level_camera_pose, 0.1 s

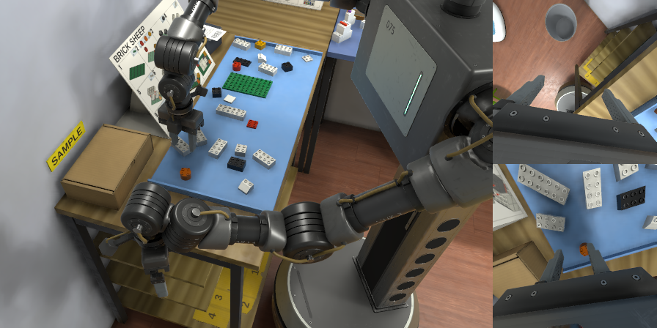R -147 827 811, 0 100 0, 91 0 -41, 45. L -157 815 430, 0 100 0, -18 0 98, 110. Base. Camera 927, 2 75 67, 100 -3 0
R463707453500600500591500459045 L461704358500600500482500598110 B500500500

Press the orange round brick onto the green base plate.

R464710447500600500597500477045 L461704357
